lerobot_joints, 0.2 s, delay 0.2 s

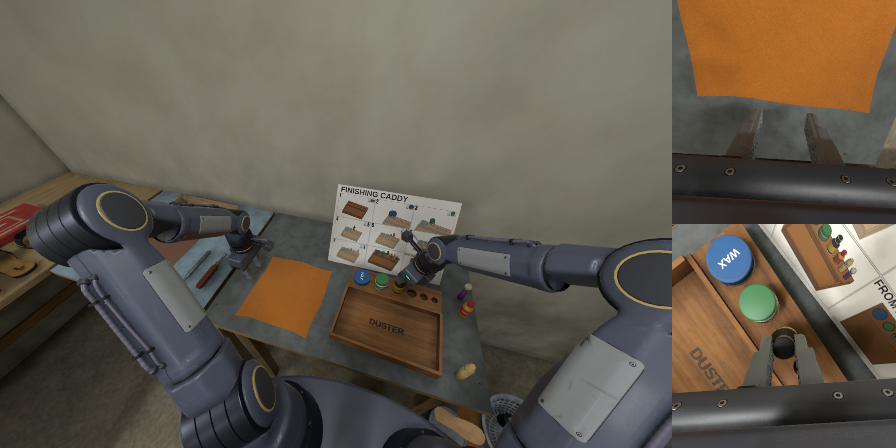R joints -1 37 14 104 -26 32 -26, 495 -73 102, 19 29 -94, 84 -55 0, 21. L joints 39 25 14 103 -32 49 -96, 405 414 82, 0 0 -100, -100 1 0, 43. Torso joints 502. Base. Camera 52 23 723, 70 20 -69, 27 -96 0
{"right_j1.pos": -1.0, "right_j2.pos": 37.1, "right_j3.pos": 13.8, "right_j4.pos": 104.1, "right_j5.pos": -25.9, "right_j6.pos": 32.0, "right_j7.pos": -25.9, "right_grip.pos": 19, "left_j1.pos": 38.6, "left_j2.pos": 24.9, "left_j3.pos": 13.6, "left_j4.pos": 102.6, "left_j5.pos": -32.3, "left_j6.pos": 48.5, "left_j7.pos": -96.3, "left_grip.pos": 39, "t1.pos": 501.7, "forward.pos": 0.0, "left.pos": 0.0, "turn_left.pos": 0.0}

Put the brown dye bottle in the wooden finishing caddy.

{"right_j1.pos": -1.1, "right_j2.pos": 37.2, "right_j3.pos": 13.8, "right_j4.pos": 104.1, "right_j5.pos": -26.0, "right_j6.pos": 31.9, "right_j7.pos": -25.9, "right_grip.pos": 32, "left_j1.pos": 38.6, "left_j2.pos": 24.9, "left_j3.pos": 13.6, "left_j4.pos": 102.6, "left_j5.pos": -32.3, "left_j6.pos": 48.5, "left_j7.pos": -96.3, "left_grip.pos": 39, "t1.pos": 501.6, "forward.pos": -0.2, "left.pos": 0.2, "turn_left.pos": 0.0}
